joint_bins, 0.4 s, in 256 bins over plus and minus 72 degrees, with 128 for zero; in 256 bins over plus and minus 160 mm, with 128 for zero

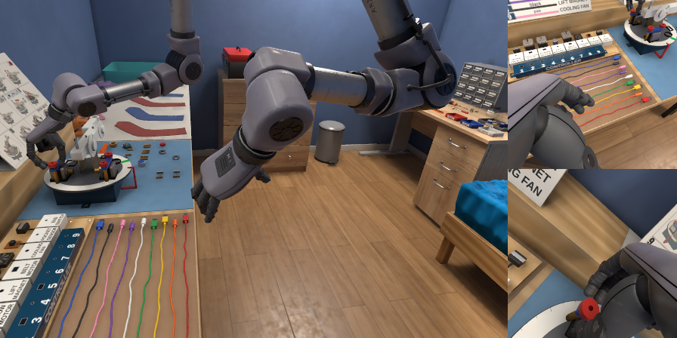R joints -13 9 96 -9 -55 34, 383 -367 143, -7 2 -100, 89 -45 -8, 30, tips 15 24 124, 22 69 125, 5 69 125, -11 40 66, -27 38 60. L joints -35 26 138 51 -86 0, 180 211 269, -53 -26 -81, -77 55 32, 96, tips 15 12 123, 26 -105 124, 5 -106 125, -16 -106 122, -40 -102 103. Torso joints 772. Base. Camera 493 598 568, -60 -65 -46, -75 66 5

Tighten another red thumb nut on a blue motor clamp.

130 157 127 220 131 25 79 128 128 128 128 128 128 128 128 128 128 128 128 128 128 128 128 128 128 128 128 128 255 128 128 128 128 128 128 128 128 128 128 128 128 128 128 128 128 128 128 128
